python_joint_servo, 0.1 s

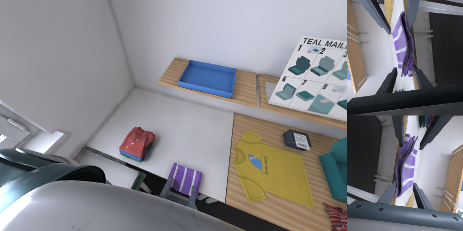R joints -2 22 -96 91 -76 -86 22, 252 -50 812, 94 8 -33, 33 0 94, 55. L joints 9 26 -112 94 -69 -93 29, 256 90 812, 94 -13 -33, -33 0 -94, 55. Torso joints 941. Base. Head 18 52. Camera 122 24 1660, 58 19 -79, 31 -95 0
right.servo_j([-0.037, 0.384, -1.681, 1.583, -1.324, -1.497, 0.391])
right.gripper.move(0.055)
left.servo_j([0.151, 0.454, -1.956, 1.638, -1.204, -1.628, 0.498])
left.gripper.move(0.055)
torso.move(0.941)
base.move(0.000, 0.000, 0.000)
head.move(0.315, 0.909)

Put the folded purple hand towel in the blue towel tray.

right.servo_j([-0.030, 0.401, -1.666, 1.641, -1.263, -1.469, 0.356])
right.gripper.move(0.051)
left.servo_j([0.164, 0.470, -1.944, 1.692, -1.150, -1.599, 0.469])
left.gripper.move(0.051)
